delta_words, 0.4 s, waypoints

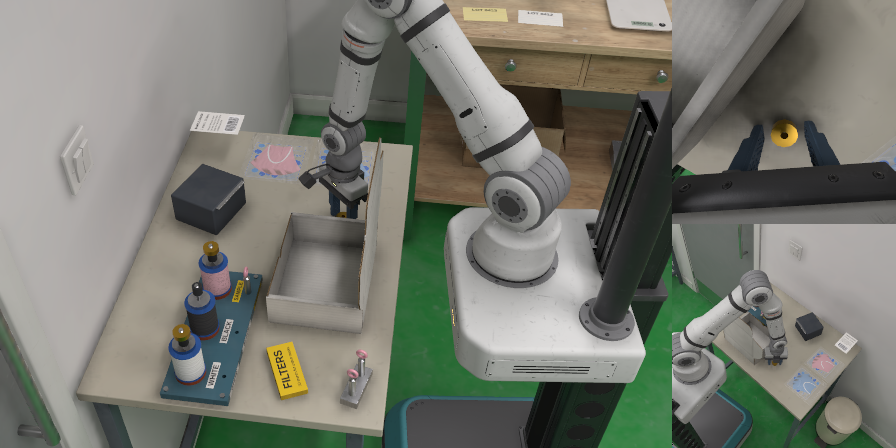R 15 1166 1226, 0 100 -1, -61 1 80, 46. Base. Camera 1182, 0 70 72, 100 0 0

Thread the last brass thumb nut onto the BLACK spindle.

R right 0 tipaway 0 close 25
